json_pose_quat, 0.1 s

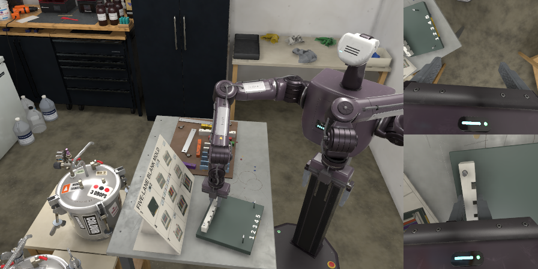R 530 -278 54, -1 -1 -100, -34 94 0, 21. L 511 122 404, 0 0 -100, 0 100 0, 110. Base. Camera 1259 277 1162, -59 -51 -62, -65 76 -1
{"right": {"position": [0.530, -0.278, 0.054], "rotation": [0.004, 0.171, -0.985, 0.003], "gripper": 0.021}, "left": {"position": [0.511, 0.122, 0.404], "rotation": [0.001, 0.000, -1.000, -0.001], "gripper": 0.110}, "base": [0.000, 0.000, 0.000]}

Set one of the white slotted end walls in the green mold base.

{"right": {"position": [0.530, -0.279, 0.049], "rotation": [0.003, 0.171, -0.985, 0.002], "gripper": 0.000}, "left": {"rotation": [0.000, 0.000, -1.000, 0.000]}}
